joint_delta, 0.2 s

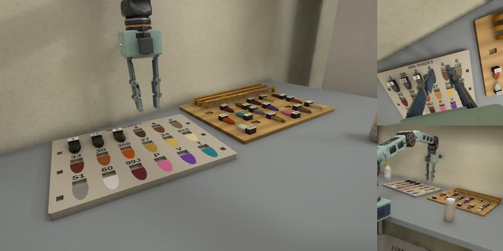R joints -6 64 -7 33 6 85 13, 710 51 85, -3 0 -100, -18 -98 0, 36. Torso joints 352. Base. Camera 154 336 275, 73 -56 -40, -62 -79 -4

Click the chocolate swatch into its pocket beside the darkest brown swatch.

R499501500499500500501500 B500471501
